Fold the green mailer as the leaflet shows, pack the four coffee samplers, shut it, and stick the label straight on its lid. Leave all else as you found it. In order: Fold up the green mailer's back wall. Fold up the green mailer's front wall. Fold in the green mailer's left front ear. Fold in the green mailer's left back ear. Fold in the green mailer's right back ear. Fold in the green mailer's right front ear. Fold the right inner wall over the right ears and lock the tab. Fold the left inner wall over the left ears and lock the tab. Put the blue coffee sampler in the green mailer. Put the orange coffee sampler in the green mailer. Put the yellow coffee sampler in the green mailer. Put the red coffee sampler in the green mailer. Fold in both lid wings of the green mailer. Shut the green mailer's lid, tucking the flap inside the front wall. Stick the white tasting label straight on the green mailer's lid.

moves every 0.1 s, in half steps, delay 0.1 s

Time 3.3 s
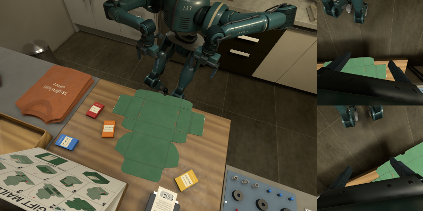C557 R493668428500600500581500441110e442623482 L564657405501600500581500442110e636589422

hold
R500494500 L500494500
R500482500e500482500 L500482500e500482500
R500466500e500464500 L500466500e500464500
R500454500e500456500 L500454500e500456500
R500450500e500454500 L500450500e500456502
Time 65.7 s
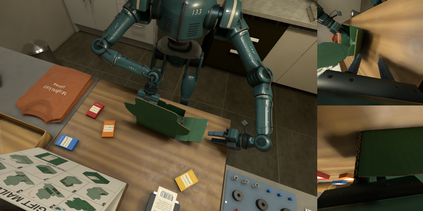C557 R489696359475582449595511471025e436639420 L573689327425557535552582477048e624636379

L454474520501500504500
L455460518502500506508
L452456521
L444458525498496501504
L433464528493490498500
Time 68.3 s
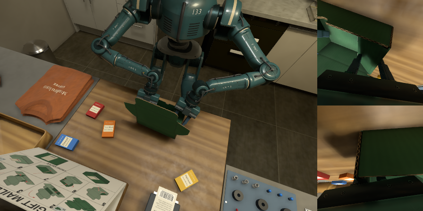C557 R489696359475582449595511471025e436639420 L534689343464585461589519459048e627630378

L508532498503500470500
L508530498504500476496
L510522497504500484500e479494491
L509514496504500493491
L511506493
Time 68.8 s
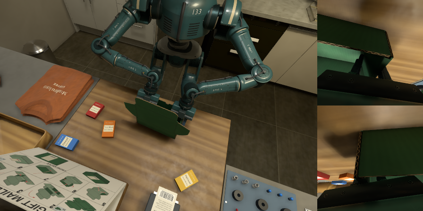C557 R489696359475582449595511471025e436639420 L536696343483592464591500458033e617629374

L514504492502500499484
L516502490
L514502492499500496490
L509504494497500497491
L507504494497500497492
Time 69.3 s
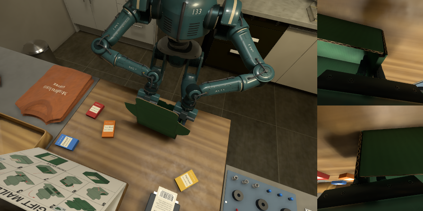C557 R489696359475582449595511471024e436639420 L537696342482592465591502458017e619629375

L507504494499500496492
hold
hold
L505504495499500496493
L501504498499500498495
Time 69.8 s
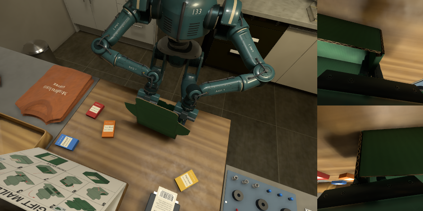C557 R489696359475582449595511471024e436639420 L538696342483592465591500458009e619629374

L501504498500500500495
hold
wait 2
L502502491493500496510
L502500485486500493500
L499498480473502492500
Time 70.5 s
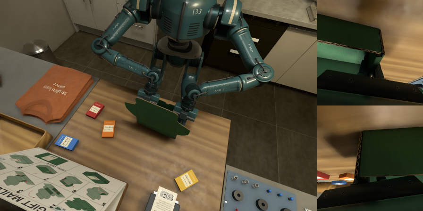C557 R489696359475582449595511471025e436639420 L539696341486591462591497458017e618629374

L494500483467504494500
L495512487473502499500
L497524490484502502500
L500526494492500502500
L501534496
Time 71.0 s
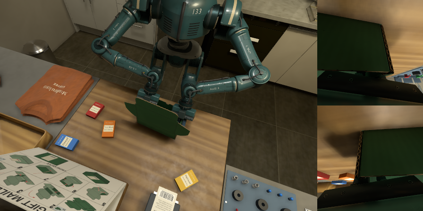C557 R489696359475582449595511471025e436639420 L537697338486581443590486458019e617632375

L501534498
R498510501498502499521 L501534498501500502527
R492508500497514495500 L499526498500500506500
R485506500496526491500 L497516497501500510500
R487500499493520489500 L499504496503500518500e522498507
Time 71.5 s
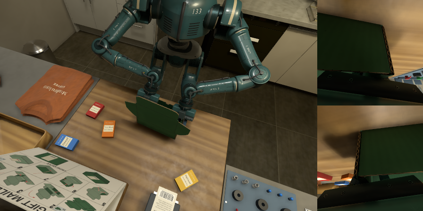C557 R488696360473582450593508463039e436640420 L537697338484582446590489458032e617632375

R491496498493508489500 L501492496503500520500
R497496497496500493500 L501494496502500514500
R502496499497498497500 L499496498
hold
hold
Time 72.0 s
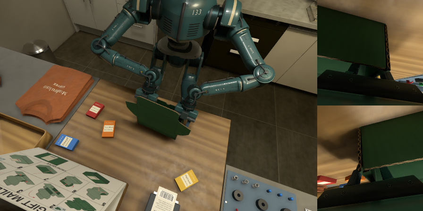C557 R487695360476582448591501458045e434641422 L537696337476582448591500458046e622631376

hold
hold
R499502498
R501502498
hold
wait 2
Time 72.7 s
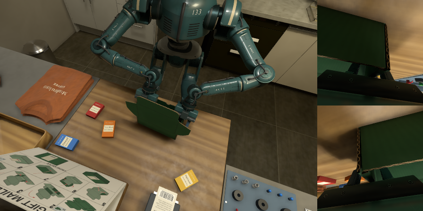C557 R487695359476582448591500458045e435641422 L537696337475582448591500458046e622631376

R501456504 L502454506
R500410508502500499540e485460491 L509406510502498499538
R478398512508498498540e469446502 L536396503507496496500
R449410511515494496540e454444520 L566414491515494494500
R413442508525490492540e438448547 L600444478525490492500
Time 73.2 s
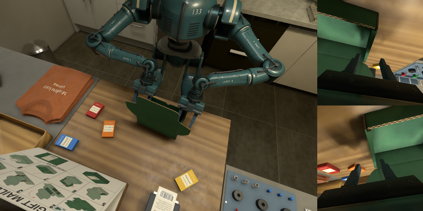C557 R483677361477584451591501459060e431634422 L542678338478584450592500460061e626623376

R386472505530488488540e433456567 L626472467532488488500
R373484504534486487537 L633484463534486489500
R375484504534486489500 L631486464534486489500
R393486503529488491500 L614486470530488488500
R418490503521490493500 L589490477522490490500
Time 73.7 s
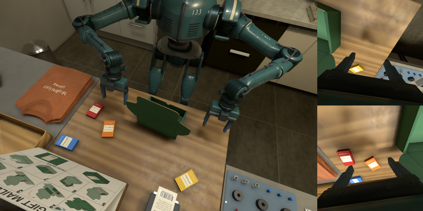C557 R452669363492597476596501471105e416622437 L576670329492597476596501472084e642614385

R455494501511494495500 L548494487511494495500
R486498502 L515500496504498499500
hold
R500502500501500502500 L498502501
hold
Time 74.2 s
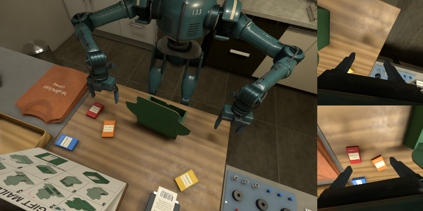C557 R444668363496598483597500474110e414620440 L586669327495598483597501475084e644612386

hold
B504502497
B515508486
B529514471
B540519460
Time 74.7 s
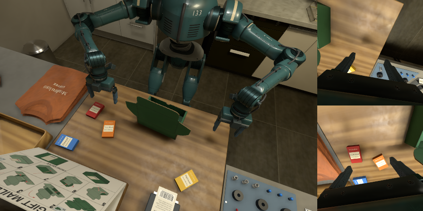C557 R440668361495598483595500470110e414620439 L580668319494598483596500471084e641612375

B545520456
B542519459
B532515469
B518508483
L502496504
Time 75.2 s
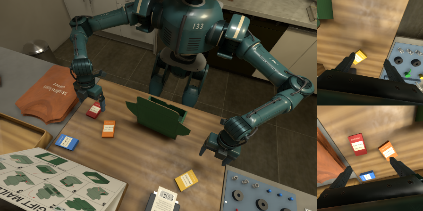C557 R430669353493599485591500458110e414620434 L563669293492599485591500458084e631613341

hold
hold
hold
hold
hold
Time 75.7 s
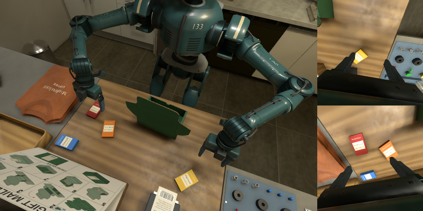C557 R430668354493598484591500458110e414620435 L563669294492598484591500459084e631612342

hold
R466510463489496505500 L478510481498524501500
R430520424477492508500 L454520462497550503500
R412526404474490510500 L440526450495564504500
R408526399470490511500 L439524449494568505500
R419520414472492511500 L448520458495558502500
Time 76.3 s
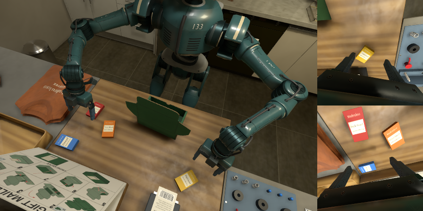C557 R417672341489595471593500463110e416623431 L555672287485598486574501432084e623615338

R437514434478494510500e514508472 L461514467495544502500
R462508460487496506500e509502481 L478510481496526502500
R484502483495498502500e504500489 L492504493498510501500
R495500494 L497500499
R499500498498500501500
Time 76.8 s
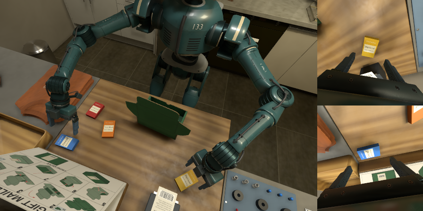C557 R403676326485589456595500468110e419625424 L546676279479597489546500411084e613618335

L500500500500500500500
R500500500
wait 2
L501500502
R498498501
hold
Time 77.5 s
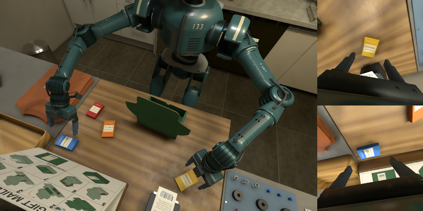C557 R403676325485588456595500468110e419625424 L546676279479597489545500411084e613618335

hold
hold
R493532494500498500500 L496532502500500500497
R486562489 L492564502500498500500
R485574482500498500500 L488576497500498500497e482526499
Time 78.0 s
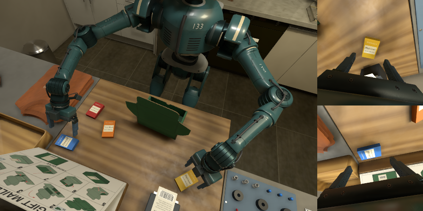C557 R401683325485589456595500469110e420628423 L545683280479597489546500411081e612621335

R487568477 L489570494e477522497
R489560476 L489560494
R492548477 L489550494
R495526485 L494530496
hold
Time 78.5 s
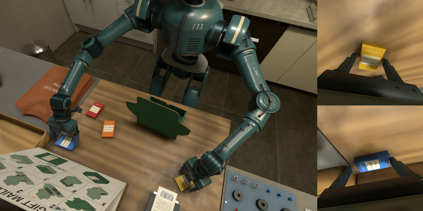C557 R398697319486589456595500469110e427634415 L542698278479597489546500411078e607626334

hold
R498498501500498500497 L500498500500500500497
R500500500 L500500500
R500500500500500500497 L500500500500500500497
hold
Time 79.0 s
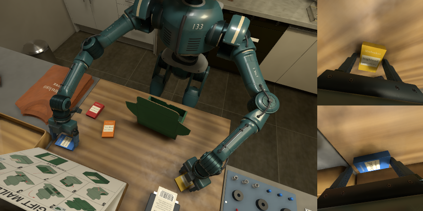C557 R398697319486588455595500470104e428634414 L542698278479597489546500411073e606627334

R500500500500500500497 L500500500500500500497
hold
R500500500500500500497 L500500500500500500497
hold
R500500500500500500497 L500500500500500500497
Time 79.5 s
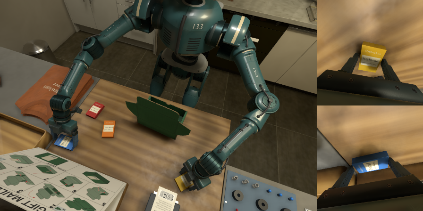C557 R398697319486588455595500470098e428634414 L542698278479597489546500411067e606627334

hold
R500500500500500500497 L500500500500500500497
hold
R500500500500500500497 L500500500500500500497
hold
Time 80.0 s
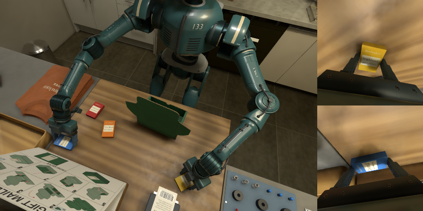C557 R398697319486588455595500470090e428634414 L542698278479597489546500411058e606627334

R500500500500500500497 L500500500500500500497
hold
L500500500500500500497
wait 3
R502454505
R508408512
R518386520e460448538
